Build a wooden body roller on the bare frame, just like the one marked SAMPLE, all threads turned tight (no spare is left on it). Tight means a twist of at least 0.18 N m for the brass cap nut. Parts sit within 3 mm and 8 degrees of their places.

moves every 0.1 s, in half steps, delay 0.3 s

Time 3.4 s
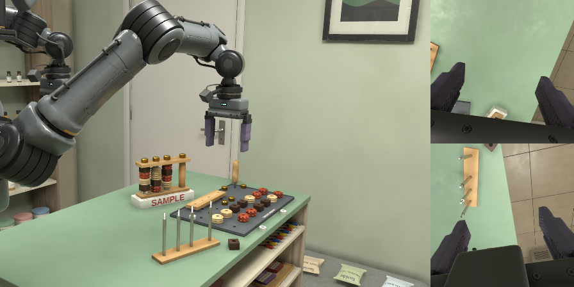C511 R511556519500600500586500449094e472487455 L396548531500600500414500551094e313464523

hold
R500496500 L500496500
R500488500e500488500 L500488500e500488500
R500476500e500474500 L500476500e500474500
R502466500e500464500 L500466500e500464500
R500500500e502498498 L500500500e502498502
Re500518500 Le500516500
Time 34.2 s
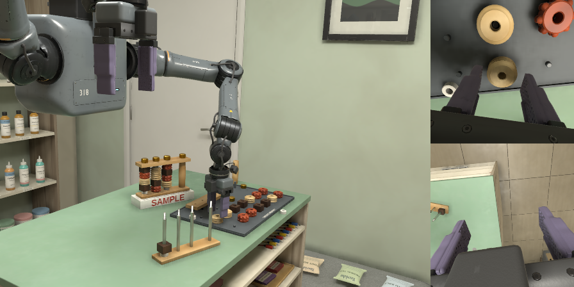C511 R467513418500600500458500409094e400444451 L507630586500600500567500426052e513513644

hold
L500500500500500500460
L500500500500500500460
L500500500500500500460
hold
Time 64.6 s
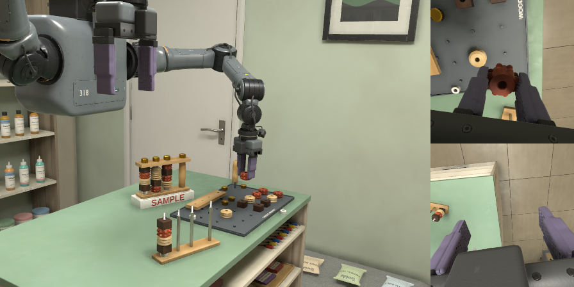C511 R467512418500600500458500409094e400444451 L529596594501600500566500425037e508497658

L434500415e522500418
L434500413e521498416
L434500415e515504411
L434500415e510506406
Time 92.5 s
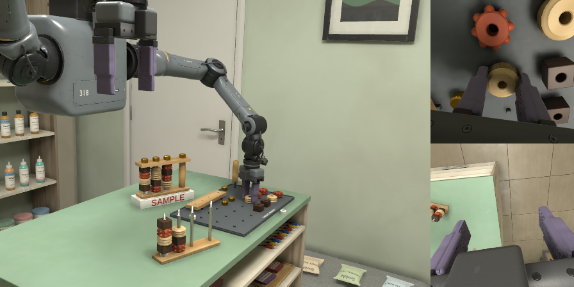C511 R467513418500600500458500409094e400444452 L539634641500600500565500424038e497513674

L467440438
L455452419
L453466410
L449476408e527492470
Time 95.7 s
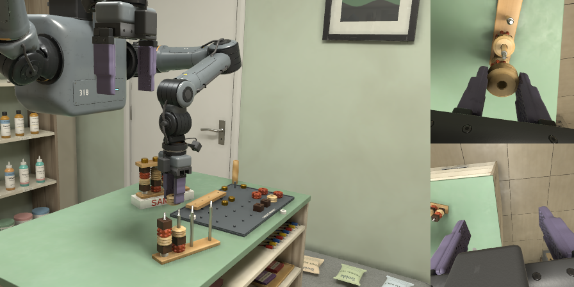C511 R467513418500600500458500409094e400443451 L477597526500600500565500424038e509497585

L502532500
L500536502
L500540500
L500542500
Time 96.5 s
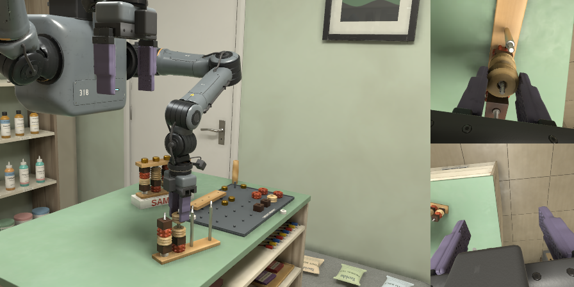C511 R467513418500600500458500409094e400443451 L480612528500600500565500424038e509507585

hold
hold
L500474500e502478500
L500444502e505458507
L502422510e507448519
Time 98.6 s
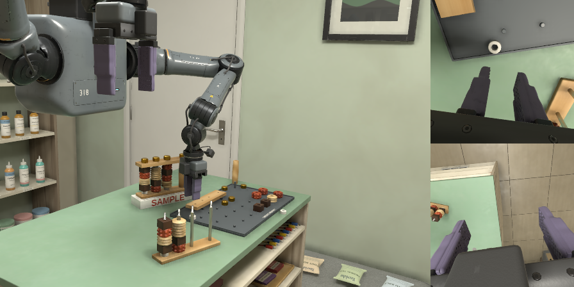C511 R467513418500600500458500409094e400444451 L485617588500600500565500424033e513509645

hold
hold
hold
hold
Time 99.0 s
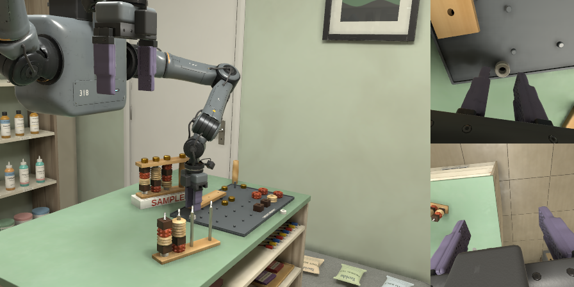C511 R467513418500600500458500409094e400444452 L486627592500600500565500424033e510517650

L498518500
L498536500
L498538500
L500530500
L500518500
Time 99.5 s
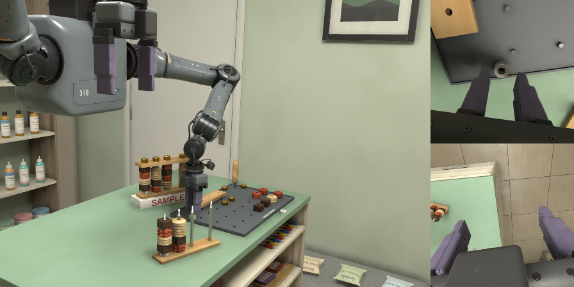C511 R467513418500600500458500409094e400444452 L486629592500600500565500424033e510518650

hold
L500502500500500500467
hold
hold
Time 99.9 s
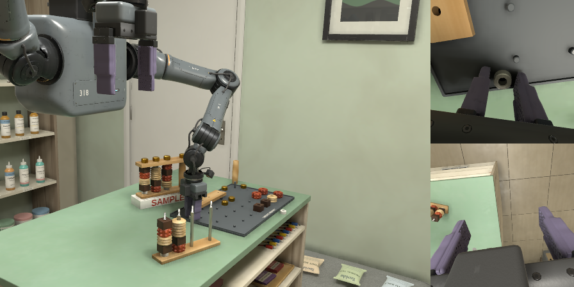C511 R467513418500600500458500409094e400444452 L486635592500600500565500424033e510522649

hold
hold
hold
hold
hold
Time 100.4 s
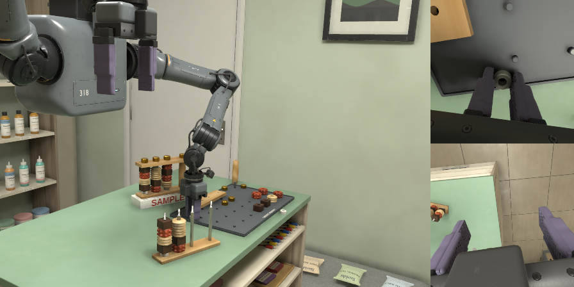C511 R467513418500600500458500409094e400444452 L486635592500600500565499424021e510522649

L498474502
L499446496
L498428471e515460478
L492426444
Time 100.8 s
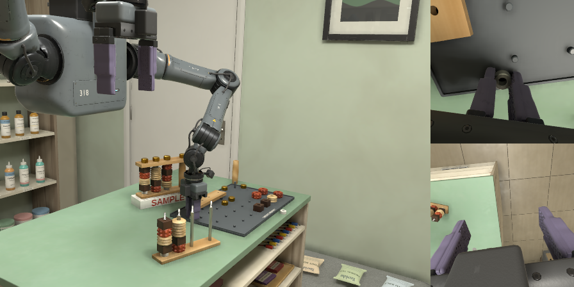C511 R467513418500600500458500409094e400444452 L486635592500600500565500424021e510522649

L491432422
L489444411
L488450405
L488452403e513474401
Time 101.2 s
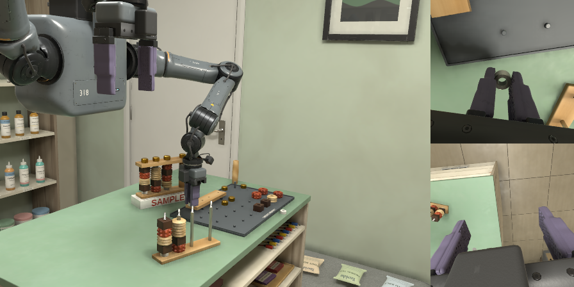C511 R467513418500600500458500409094e400443452 L485621586500600499565499424021e512515644

L488454405e505466400
L488454405e499450399
L488456403e490450402
L488460403
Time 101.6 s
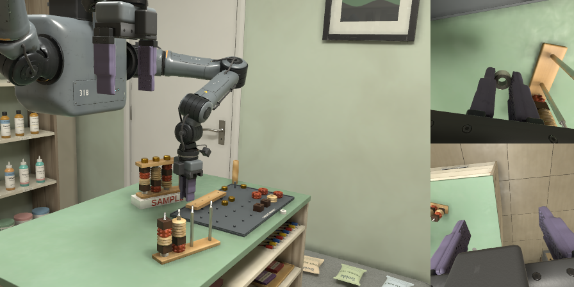C511 R467513418500600500458500409094e400443452 L482609566500600500565500424021e516510623

L486470403
L487482407
L491492426
L493498448
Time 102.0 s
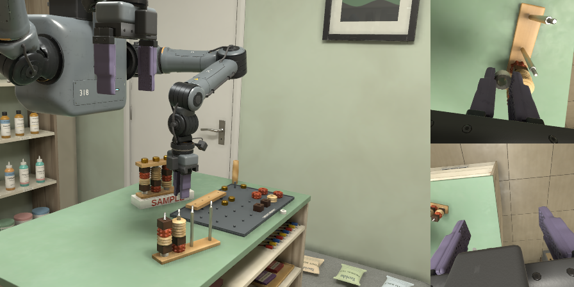C511 R467513418500600500458500409094e400443452 L479599541500600500565500424021e514501601

L498502473
hold
hold
L500500502
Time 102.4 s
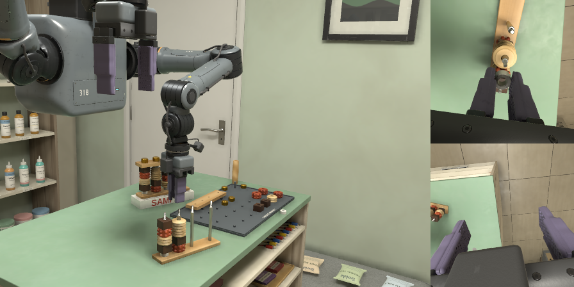C511 R467513418500600500458500409094e400443451 L477597527500600500565500424021e510501587

L500502502
L507512507
L514524512500498500500
L511530508
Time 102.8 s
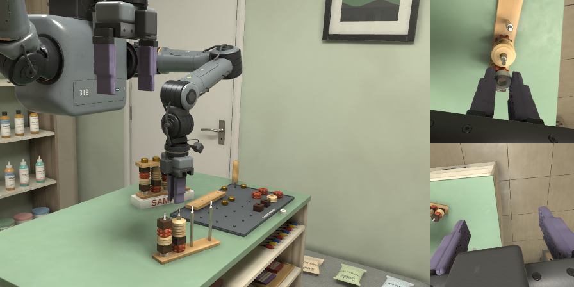C511 R467513418500600500458500409094e400443451 L477597527500600500565500424021e510501586

L504530503
L500528500
L500528500e497510493
L500528500
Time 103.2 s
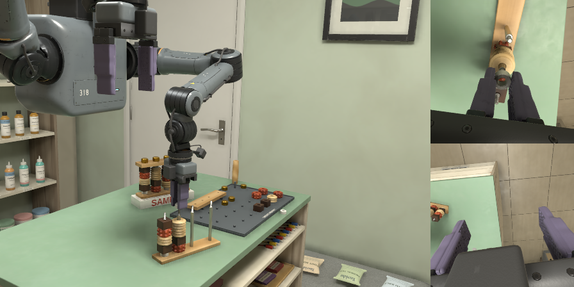C511 R467513418500600500458500409094e400443451 L479603528500600500565500424021e510504588

L500526500500500500510
L500516500
hold
L500500500
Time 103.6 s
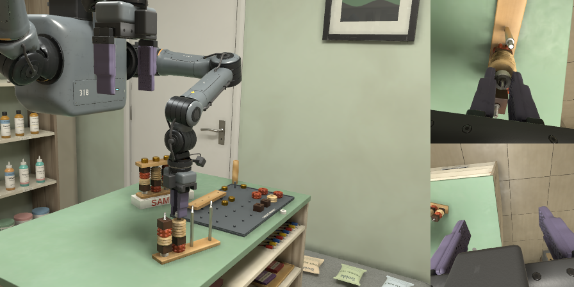C511 R467513418500600500458500409094e400443451 L480609528500600500565500424021e510507587

hold
hold
hold
hold
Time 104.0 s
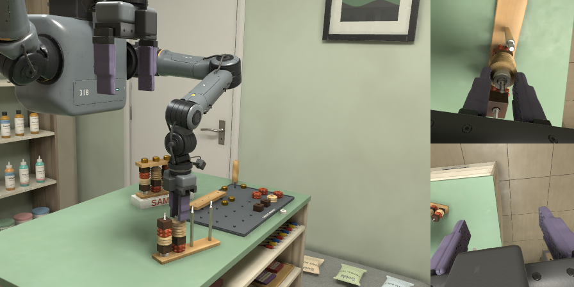C511 R467513418500600500458500409094e400443451 L480610528500600500565500424031e509508586

L500472500
L503442505500502500500
L523434522500508500500
L542444543500514500503
L560470561500522500500
L570494571500526500500e520474584
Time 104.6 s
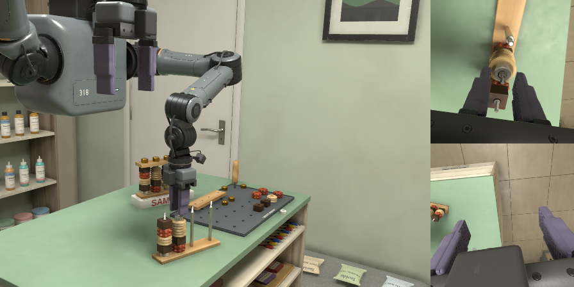C511 R467513418500600500458500409094e400443451 L480604529500600500565500424031e510504588

L576506576502528500500
L578508576500528500500
L577508578500528500500
L575508578500528500500
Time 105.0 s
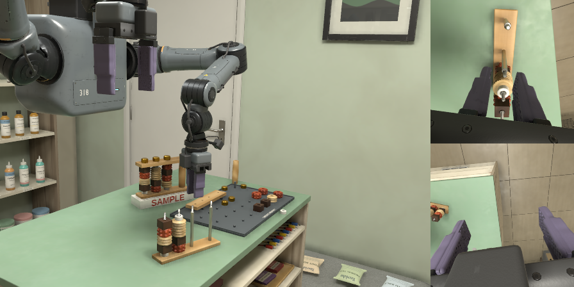C511 R467513418500600500458500409094e399443451 L492596541500600500552500415031e515497604

L576508576500526500500
L576508576500526500500e492488568
L575508578500528500500
L577506578500528500500
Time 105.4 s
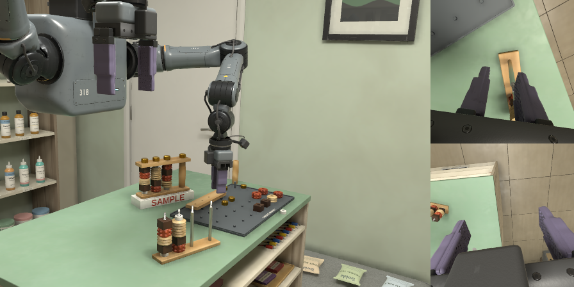C511 R467513418500600500458500409094e399443451 L509598558500600500533500405034e516495623

L577506578500528498500
L576508576500528498500
L576508576500528500500e489512545
L576508576500528500500
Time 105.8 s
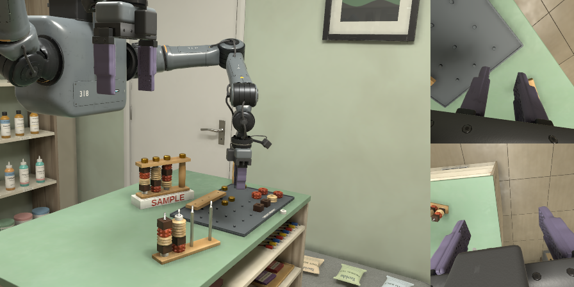C511 R467513418500600500458500409094e400444452 L526600576499600500512500401034e514494638

L576508576500528498500e489514533
L576508576500528500500e493518523
L575510578500528500500
L576518574500526498500
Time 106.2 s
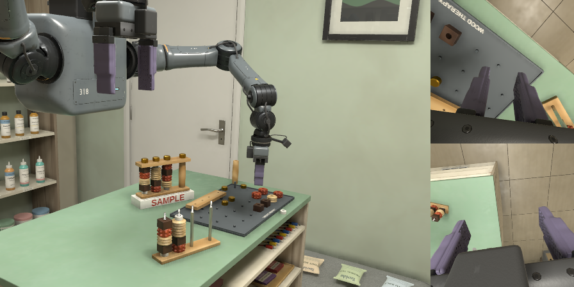C511 R467512418500600500458500409094e399443451 L544602593500600500491500400034e512495648

L565544566500524498500e505534493
L553566552500520500500e507552479
L535584536500514500500e508564473
L521590521500508498500
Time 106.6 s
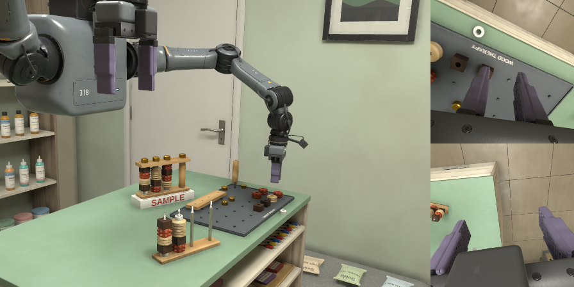C511 R467513418500600500458500409094e400443451 L561604610500600500470500405034e511499651

L509578509
L502556500
L500530498
hold
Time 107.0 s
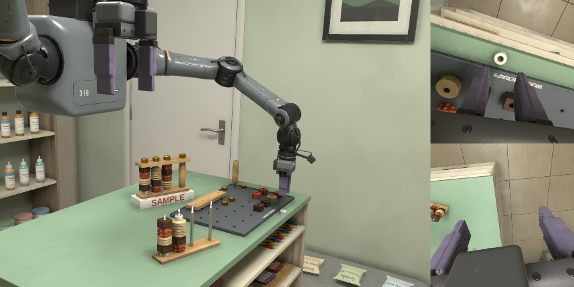C511 R467513418500600500458500409094e400444452 L569619618499600500460499408034e513511645

hold
hold
L500518500500502500500
L500536500
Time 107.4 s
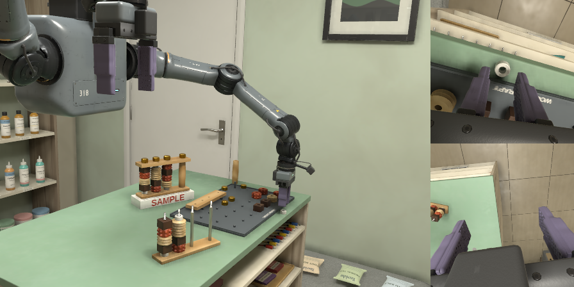C511 R467513418500600500458500409094e400444452 L570629619500600500459500409034e513516642

L498540498
L500532498
L500518500
hold
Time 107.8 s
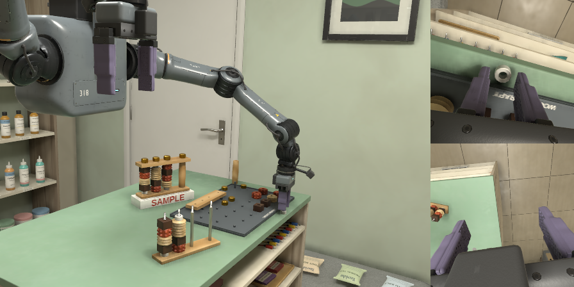C511 R467513418500600500458500409094e400444452 L570634619500600500458500409034e513519641

hold
L500500500500500500466
hold
hold
hold
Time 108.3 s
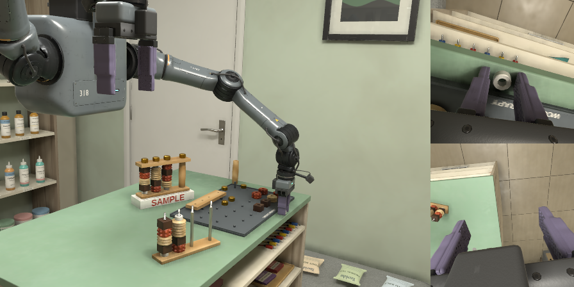C511 R467513418500600500458500409094e400444452 L570638619500600500458500409034e513522638

hold
hold
hold
hold
L500472500
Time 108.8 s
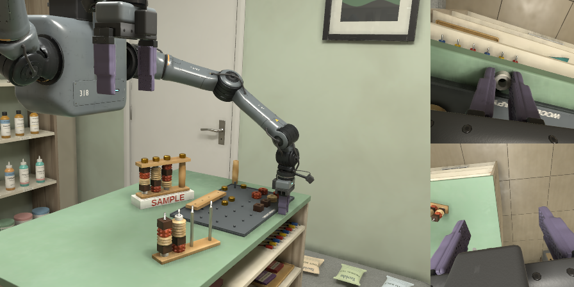C511 R467513418500600500458500409094e400444452 L569638619500600500458500409021e513522638

L498444500
L495422493500496500500
L483412481500490502500
L465418464500484502500
L449434448502478500500
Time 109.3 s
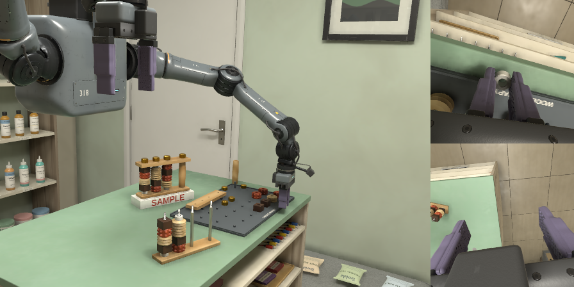C511 R467513418500600500458500409094e400444452 L569629619501600500459500409021e513518642

L437456436502472500500
L432472429500468502500
L428480429500466502500e503496496
L428484427500466502500e504496488
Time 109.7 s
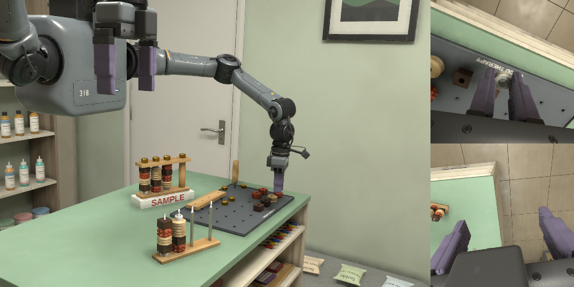C511 R467513418500600500458500409094e400444452 L560613610501600500472500404021e511508651

L430484427500468500500e509498479
L428484427500468500500e510498473
L428482427500466502500
L430482427500466502500
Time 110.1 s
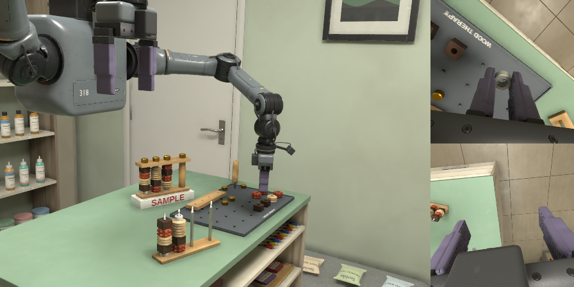C511 R467513418500600500458500409094e400443452 L547609596500600500495500400021e511506651

L430482427500468500500
L428482427500468500500
Re500502500 L428482427500466502500e513484437
L430482427500466500500e513466427
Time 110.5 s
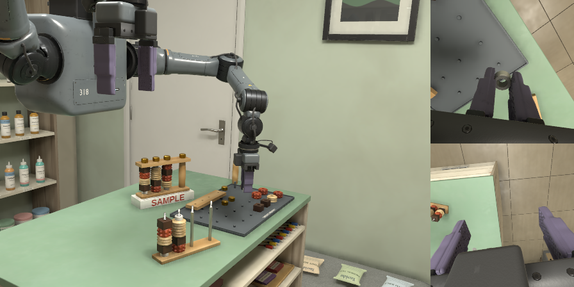C511 R467513418500600500458500409094e400443451 L531605579500600500520500402021e513506644

L432482429500468500500e509470425
L428484429500468502500e505482424
L428486427500472502500e500482417
L430490425500478500500e495484410
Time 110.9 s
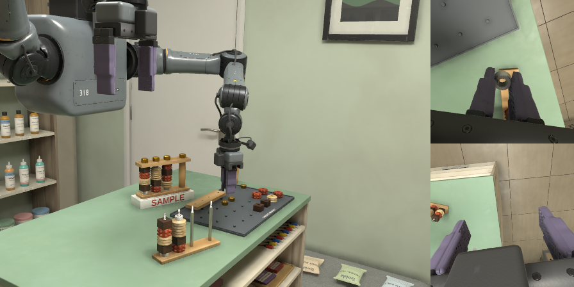C511 R467513418500600500458500409094e400444451 L513600561501600500547500412021e516504630

L432494429500486500500e491496414
L435498434500492500500e489506424
L449502448500496500500e486494433
L465502466e487482452
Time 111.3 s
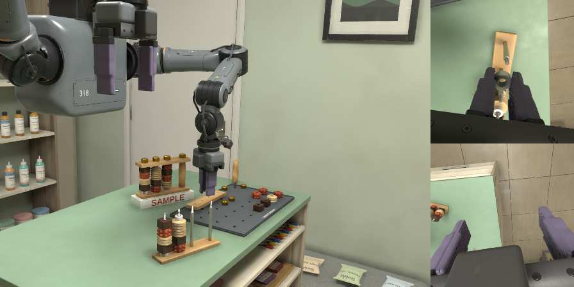C511 R467513418500600500458500409094e400444452 L497597545500600500563500422021e516500611

L485500482e493488477
Le497496492
hold
hold
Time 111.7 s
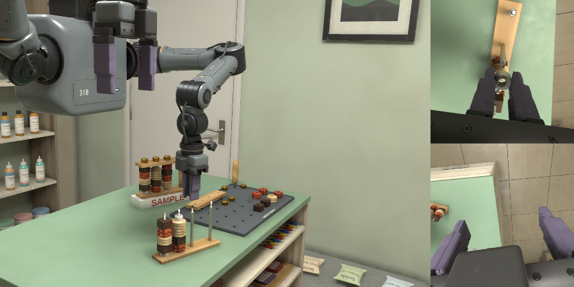C511 R467512418500600500458500409094e400443451 L487598535500600500565500424021e513498596

hold
hold
L509512507500498500500
L514524514
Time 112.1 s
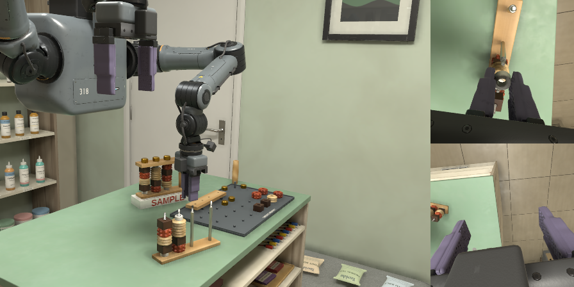C511 R467513418500600500458500409094e399443451 L487598534500600500565500424021e513498595

L508530511
L502530502
L500530498
L500530500
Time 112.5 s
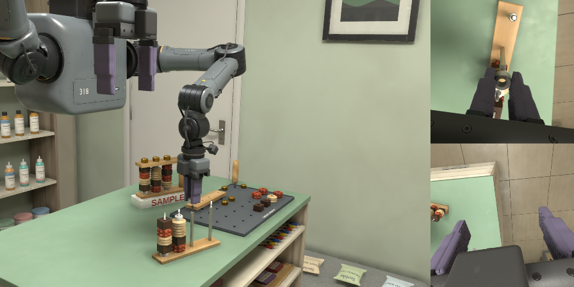C511 R467513418500600500458500409094e399443451 L489601536500600500565500424021e513499597

L500536500
L500542500
L500552500
L500556500
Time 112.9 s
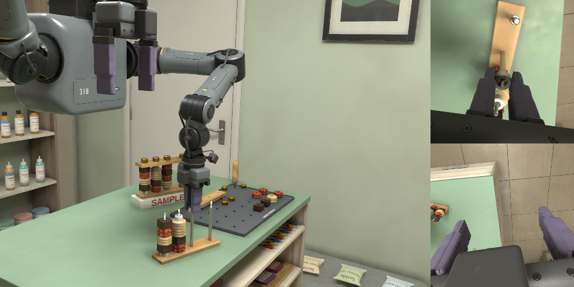C511 R467513418500600500458500409094e399443451 L489608536500600500565500424021e513504596

L500550500
L500540500498500500510
L500522500e499506496
Le499498494
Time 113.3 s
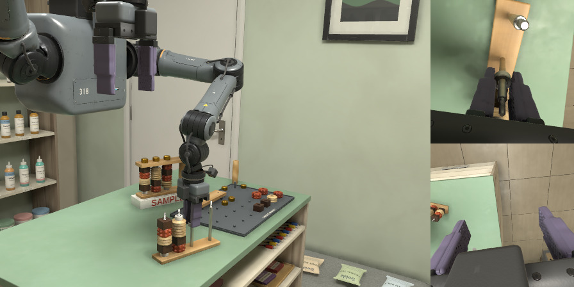C511 R467513418500600500458500409094e399443451 L489620536500600500565500424021e512511594

L500500500
hold
L500500500
hold
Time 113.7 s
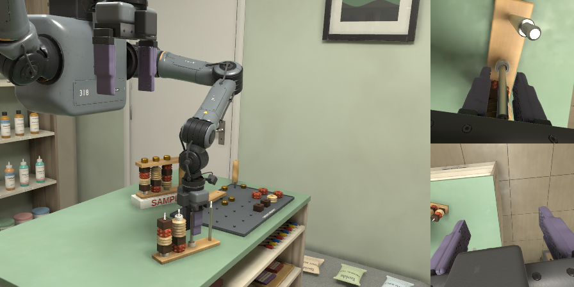C511 R467513418500600500458500409094e400444451 L489624536500600500565500424031e512514593

hold
L500474500
L500444500
L502418500
L502406502
L510410516502500500500
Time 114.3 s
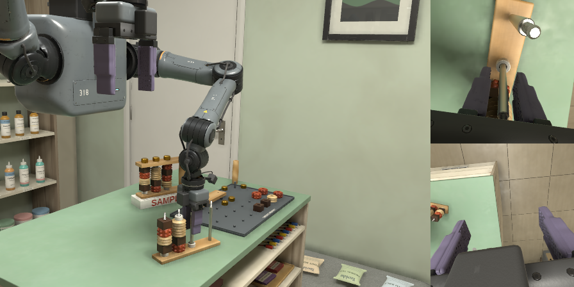C511 R467513418500600500458500409094e400444451 L488623536500600500565500424031e512512594

L521426533502500500521e510444544
L538462558
L551496576
L556514585
